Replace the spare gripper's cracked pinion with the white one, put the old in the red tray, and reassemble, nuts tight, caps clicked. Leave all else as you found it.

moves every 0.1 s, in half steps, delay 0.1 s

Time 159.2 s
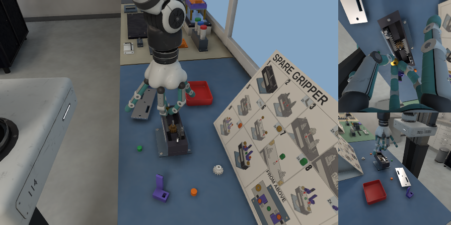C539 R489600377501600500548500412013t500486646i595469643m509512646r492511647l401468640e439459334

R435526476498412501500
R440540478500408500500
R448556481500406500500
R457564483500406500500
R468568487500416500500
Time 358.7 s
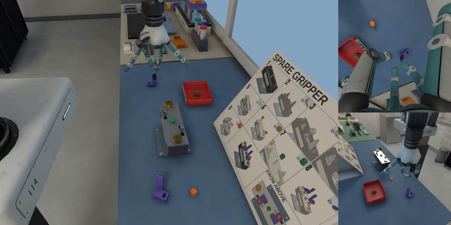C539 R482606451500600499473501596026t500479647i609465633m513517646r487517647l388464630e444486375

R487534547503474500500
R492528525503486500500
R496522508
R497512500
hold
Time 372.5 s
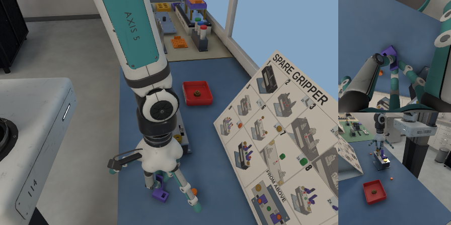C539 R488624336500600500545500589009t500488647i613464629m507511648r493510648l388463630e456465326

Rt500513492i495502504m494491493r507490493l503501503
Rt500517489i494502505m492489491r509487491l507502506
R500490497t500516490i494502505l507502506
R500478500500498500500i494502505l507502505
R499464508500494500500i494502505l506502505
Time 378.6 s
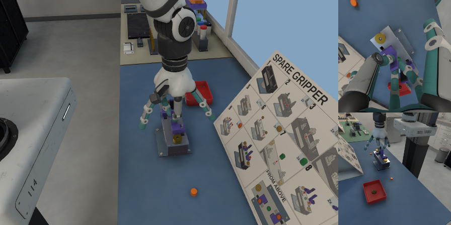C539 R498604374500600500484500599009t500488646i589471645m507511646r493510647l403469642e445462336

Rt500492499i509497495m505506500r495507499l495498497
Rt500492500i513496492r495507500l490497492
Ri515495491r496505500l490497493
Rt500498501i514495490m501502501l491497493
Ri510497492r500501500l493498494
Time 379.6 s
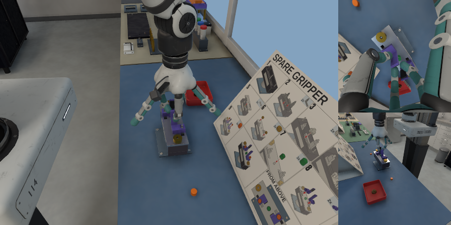C539 R498600374501600500484500599026t500479647i611464631m512517647r488517647l390464631e442460333

R497452505l497499497
R496452517501502502500
R493468535501504502500
R491488555500506500500
R489516571500508500500
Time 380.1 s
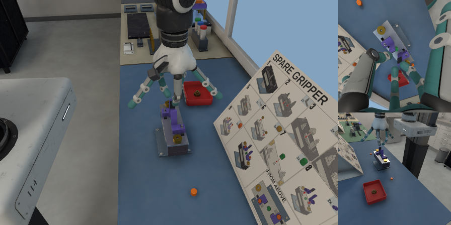C539 R497589380500600500486500599026t500479647i611464631m512517647r488517647l389464630e438459333

R488534583500510500500
R488548586500510500500
R487556584502510499500
R486562580503512500500
R487564578503512500500
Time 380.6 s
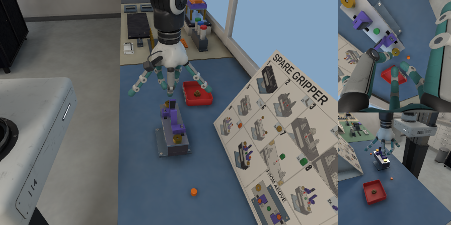C539 R494601402500600499495501600026t500479647i611464631m512517647r488517647l388464630e446468350

R489566574500510500500
R490566569500510500500
R489562556503508500500
R492554540
R495540522502502499500
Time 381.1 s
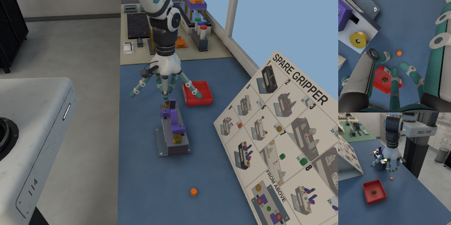C539 R491619421500600499504501600026t500479647i611464631m512517647r488517647l388464630e452482366

R496528508
R497514500
hold
hold
hold
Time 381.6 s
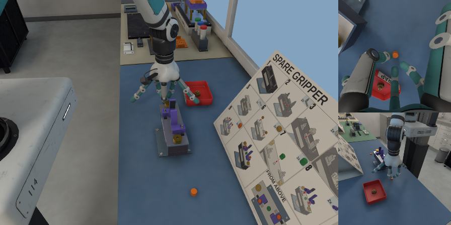C539 R491624423500600500505500600026t500479647i611464631m512517647r488517647l388464630e453484368

R499504498
R497512500
R496516498
R496516498
R497520497
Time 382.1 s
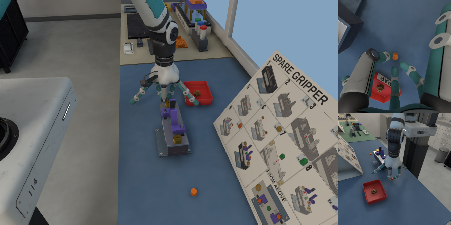C539 R491628423500600500505500600026t500479647i611464631m512517647r488517647l388464630e454486369

R497522497
R499518498
R499512498
R499506498
hold
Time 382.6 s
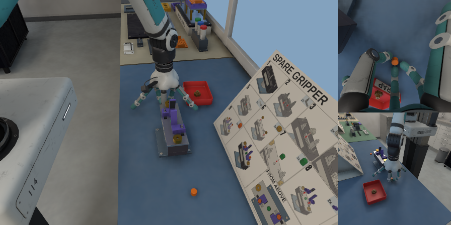C539 R491633423500600500505500600026t500479647i611464631m512517647r488517647l388464630e455489371

hold
Rt500502500m499498500r501498500l499500499
Rt500506500m497496500r503496500
Rm497496500
Rt500506500m497495500r503496500
Rt500506500m497495500r503496500
Rt500504500m498497500r503495500
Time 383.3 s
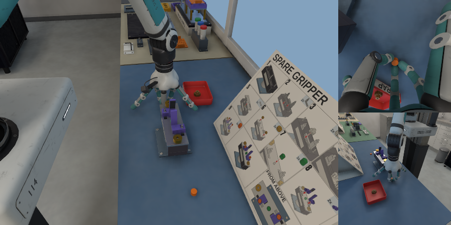C539 R491632423500600500505500600015t500485647i611464631m509512647r491513647l390464632e455489371

Rt500502499r501499499
Rt500507496i501500499m496495496r503496497
Rt500512493i498501502m493491494r505492494l501500501
Rt500515491i494502505m492489492r507490493l505501504
R497496497i493502506l507502506
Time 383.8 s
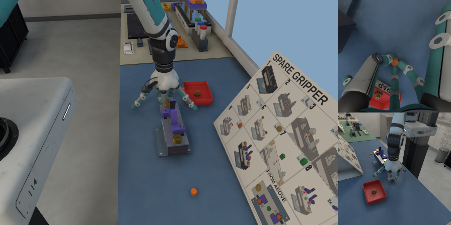C539 R491632423500600500505500600011t500487647i610465632m508512647r492511646l391464632e455489371

R497488497i493502505l507502505
R499478498t500513492i494502504l506502504
R499464493500502500500i495502503l505502503
R498452486500504500500i494502504r507491494l506502504
R500434472500508500500i493502504l507502504
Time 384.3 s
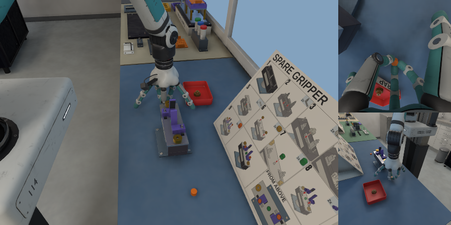C539 R491627422500600500506500600011t500488647i599468640m508511647r492511646l401468640e453484368

R500418456500510500500
R499412443500512500500
R499414433500514500500i496501502l504502502
R499420428500516500500
R501424423500516500500
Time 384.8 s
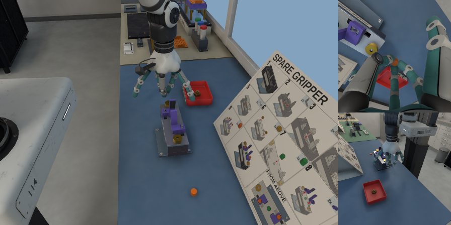C539 R491606409500600501516499599011t500488647i592470644m508511647r492511646l408470644e445468351

R500436425498514501500i497501501l502501501
R499450428498510501500
R500474440498508501500
R500496453
R500522472499502498500
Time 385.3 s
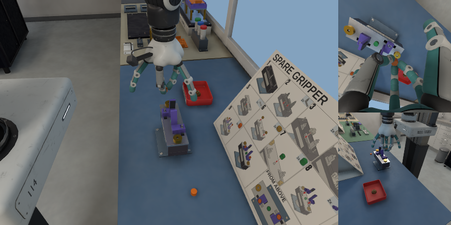C539 R491594391500600501527500596011t500488647i588471645m508511647r492511646l410471645e439461338

R500540487499502498500
R499544496m493489493r508492494
R500534497
R499516498
R497504497
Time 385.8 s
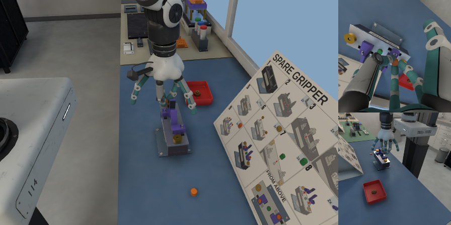C539 R492603388500600500528500596011t500488647i588471645m509511647r493512646l410471645e443463341

hold
hold
R499508498
R497516497
R497516497m492489492r507491494
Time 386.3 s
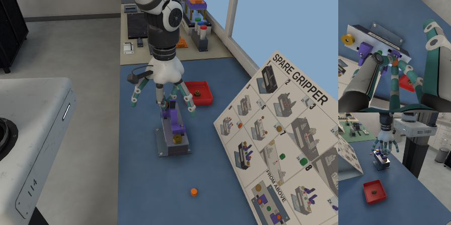C539 R491605388500600500528500596011t500488647i588471645m509511647r493512646l410471645e444464342

R499512498
R499508498
R499506498
R499504498
R500504497
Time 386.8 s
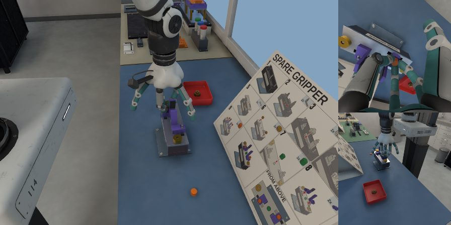C539 R491608388500600500528500596011t500488647i588471645m509511647r493512646l410471645e446465344

hold
R497500497
hold
hold
Rt500509495m493491495r505493496
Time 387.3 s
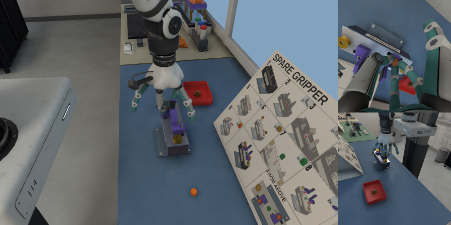C539 R491608388500600500528500596011t500487647i588471645m509512647r493512646l410471645e446465344

Rt500503498m498497498r502498498
Rt500499500m500501500r500501500
hold
Rm500501500r499501500
Rt500499500m501501500
Rt500497500m502502500r498502500
Rt500492499i508497496m504505499r496505500l492497496
Rt500494499i513496493m503504499r496504500l487495492
Rt500497500i513496492m501502500r498502500l487496492
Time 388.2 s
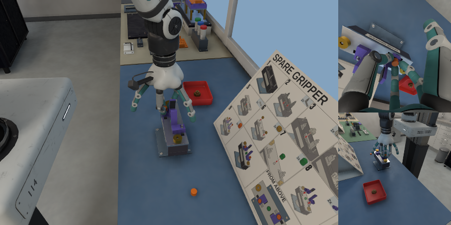C539 R491608388500600500528500596023t500481646i593470643m512516647r489516646l406470643e446465344

Ri513496491l487496491
R499494498i511496492l489496492
R499492498i508497494l492497493
R499486498i505498495
R497482497l497499497
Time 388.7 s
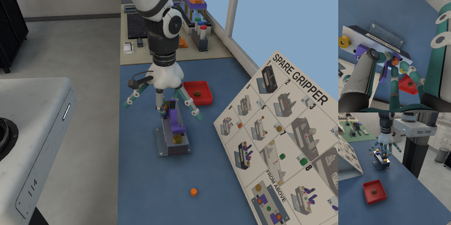C539 R491607388500600500528500596026t500479647i611464631m512517647r488517646l390464632e445465343

R497478497i502500498
R497480497i504499496
R499488498i504499496l497499497
hold
R499498498
